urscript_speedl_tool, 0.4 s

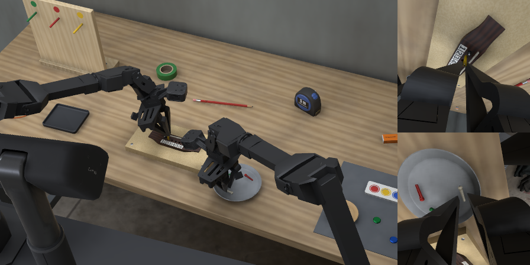R -31 1289 1047, 1 100 0, -59 0 -81, 14. L -177 1258 1215, 35 93 -9, 17 3 98, 6. Camera 1314, -5 72 69, 100 8 0

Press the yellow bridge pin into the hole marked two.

speedl(in_tool([-0.009, 0.000, 0.015, 0.00, -0.03, 0.00]), a=5) # right
rq_move(200) # right
speedl(in_tool([0.008, 0.000, 0.020, 0.02, 0.00, 0.11]), a=5) # left
rq_move(255) # left
